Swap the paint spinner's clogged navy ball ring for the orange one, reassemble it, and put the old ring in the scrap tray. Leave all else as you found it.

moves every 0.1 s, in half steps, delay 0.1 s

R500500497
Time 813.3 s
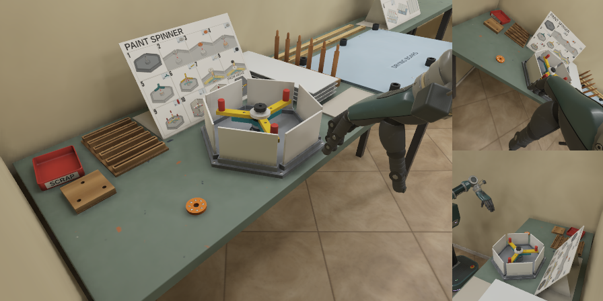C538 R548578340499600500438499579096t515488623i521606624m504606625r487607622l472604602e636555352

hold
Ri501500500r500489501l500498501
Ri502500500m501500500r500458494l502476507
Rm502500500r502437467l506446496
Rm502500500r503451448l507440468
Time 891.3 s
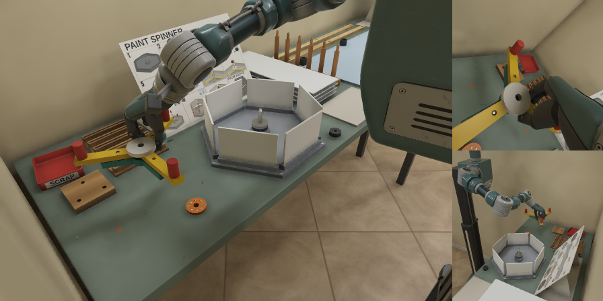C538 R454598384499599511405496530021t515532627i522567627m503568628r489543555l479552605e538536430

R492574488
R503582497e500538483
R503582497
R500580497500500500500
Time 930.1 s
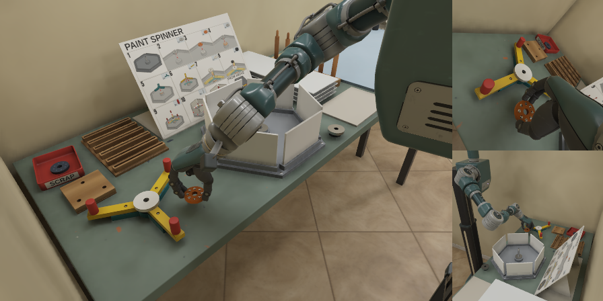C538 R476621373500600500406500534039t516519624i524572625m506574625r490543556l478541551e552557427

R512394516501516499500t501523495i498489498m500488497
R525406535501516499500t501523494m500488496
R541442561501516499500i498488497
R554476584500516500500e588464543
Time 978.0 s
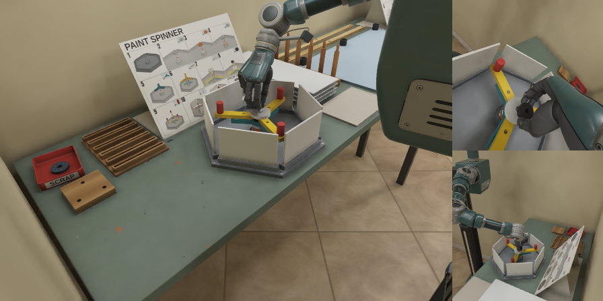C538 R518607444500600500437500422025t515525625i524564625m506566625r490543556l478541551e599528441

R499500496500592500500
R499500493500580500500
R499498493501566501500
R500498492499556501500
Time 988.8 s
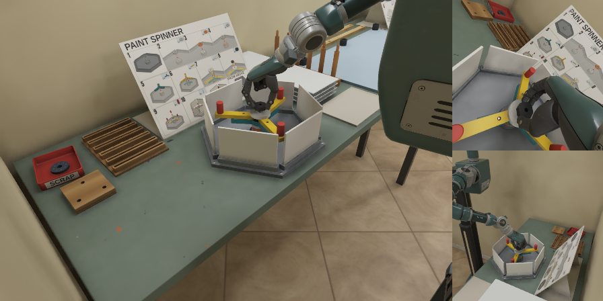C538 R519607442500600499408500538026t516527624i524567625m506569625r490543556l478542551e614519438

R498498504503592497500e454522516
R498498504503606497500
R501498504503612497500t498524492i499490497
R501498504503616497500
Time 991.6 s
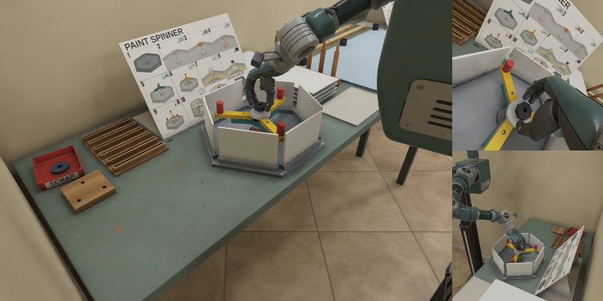C538 R519607443501600500434501575042t515518624i524575625m506575625r490539564l478540558e609523439

R499496499500430503500r500501501
R499498499500440503500r500500501
R499498499501446501500r500500501
R500498500501450501500
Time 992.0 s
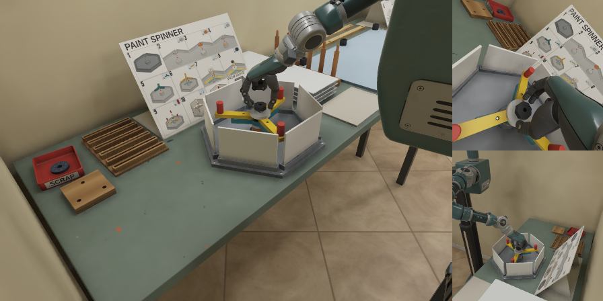C538 R519607443500600500404501529041t515518625i524575625m506575625r490540565l478539559e614518438

R501498499501452501500
R500498497501452501500
R499498496501452501500
R499500496500448500500
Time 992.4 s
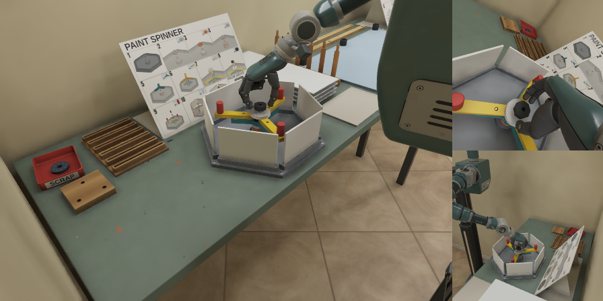C538 R519607443500600500400500495041t515518625i524575625m506575625r490540566l478539559e613518438

R500500494500436500500
R500498494501428501500
R499498496501418501500
R499498496501404501500
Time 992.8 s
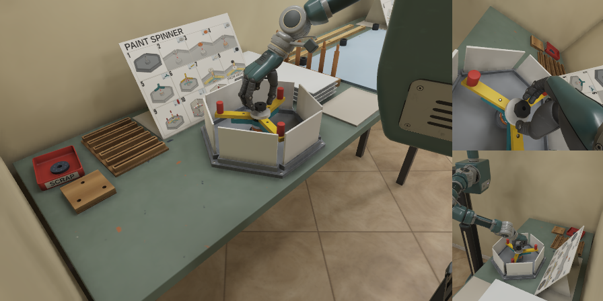C538 R519607443500600500412500453041t515518625i524575625m506575625r490540566l478539559e608520440

R499500496500394500500
R500500497500390500500
R502500496500390500500
R502500496503390500500e405512507
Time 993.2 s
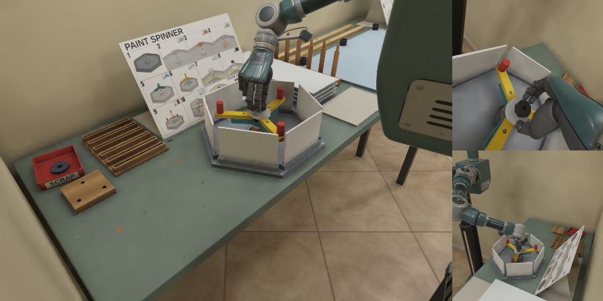C538 R519607443499600499464499407041t515518625i524575625m506575625r490540566l478539559e593525443

R502500496503390500500
R501498499503390500500
R503500497503390500500e424494498
R503500497503390500500
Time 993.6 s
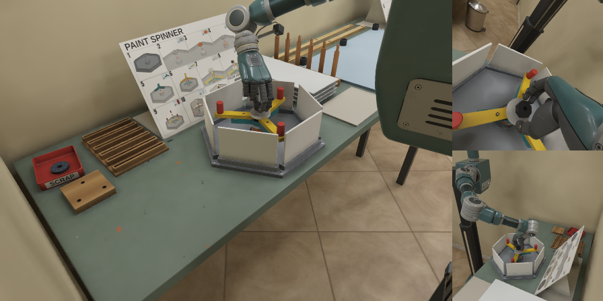C538 R519607443499600498540499408041t515518625i524575625m506575625r490540566l478539559e576527444

R501500499504390499500e446484496
R501500499503392500500
R501498499503414500500
R500500497501456499500
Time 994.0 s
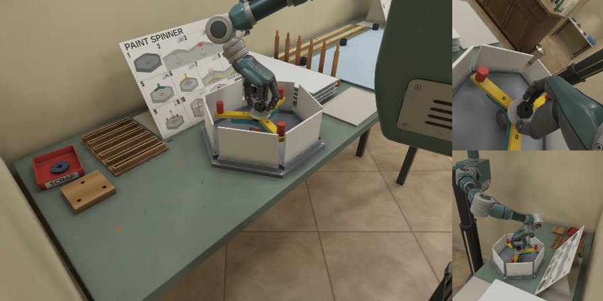C538 R519607443500600499593500462041t515519625i524575625m506575625r490540566l478539559e566524443

R500500497501488499500
hold
hold
Rt500506500i500496501m500496501
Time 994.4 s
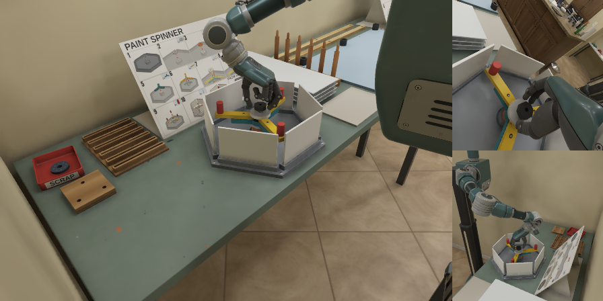C538 R519607443501600499598499481041t515519625i524575625m506575625r490540566l478539559e564524443

R503498497500502500500
R503498497500504500500t500506499i500496500m500495500
R500498497500506500500t500505500i500494500m500494500
R500500497501506501500t500500499i500494500m500499500
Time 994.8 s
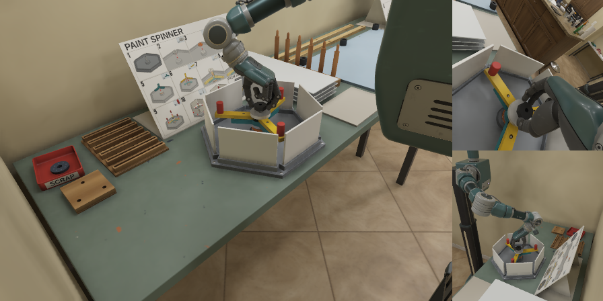C538 R519607443501600499598499480033t515524625i524571626m506571626r490540566l478539559e564524443

R500500497501510501500i500497500
R500500497500522500500t501510498i499496499m500494498r500500499
R499498499500540500500t502520495i498492497m500489496r500500497l500500497e506502500
R500498497500570500500t502520495l501500497
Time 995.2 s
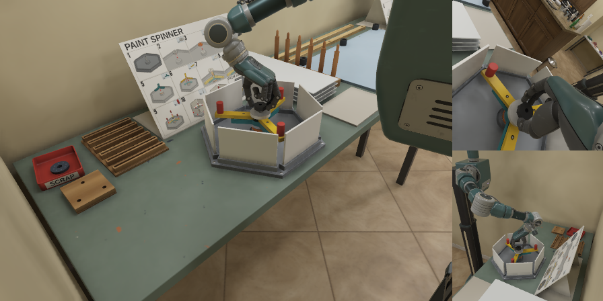C538 R519607443500600500596499471030t515524624i524568626m506571626r490540566l478539559e565524443

R500498497500596500500t502518495i499491497m499489496r500500497
R500498497500612500500t503520495i499489497m499488496r500500497l501501498e548508504
R497498497500614500500t503521494m499487495r500500497l500500498
R497498497500616500500t503523493i498487497m500486495r500500497l500500498
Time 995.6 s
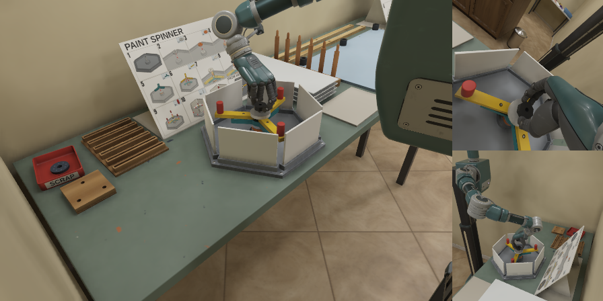C538 R519607443500600500562499421028t515526624i524568625m506570626r490540562l479540556e571526444

R499496499499616501500i497486496r500500497l500500498e583496501
R497496500499616501500l500501498
R497496500501614501500r500501498l500501498
R497496500501614501500e595480487
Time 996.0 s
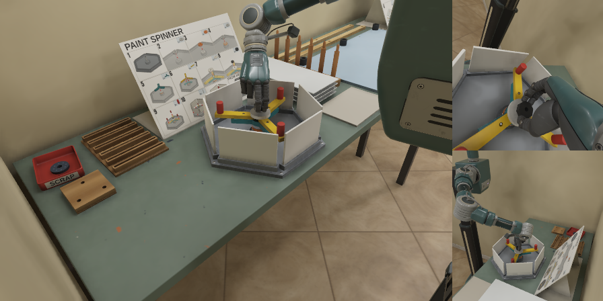C538 R519607443501600499484499401028t516527624i524569626m507570626r491540558l479540553e588525444

R496496501501614501500
R496496501501602501500t500523493r499501499l500501499
R497496503501588501500
R497496503501578501500
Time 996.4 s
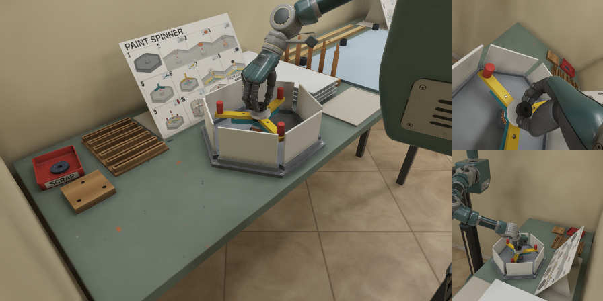C538 R519608442501600499419500441028t518527624i524569626m507569625r490541557l478541552e605521441

R497496503503566503500t498524492r500502499
R497496503503554503500
R497496503501548501500
R496496501501548501500
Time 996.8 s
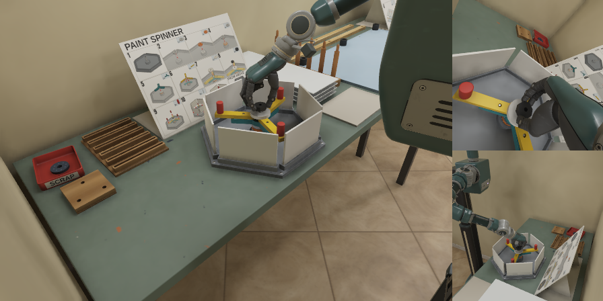C538 R519608442500600499401500485028t517526624i524568625m507569625r490543556l478542551e612518439

R497496500503548500500
R497496500503548500500
R499496501503550500500
R499496501503552500500
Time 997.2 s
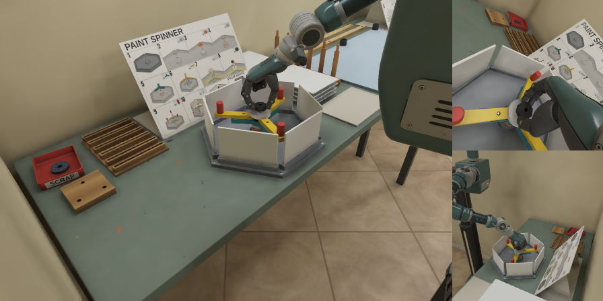C538 R519608442500600499402500520028t516526624i524568625m507569625r490543556l478542551e614518438

R499496501501554499500
R499498501501570499500
R500498503501590499500e460522513
R500498503504606499500
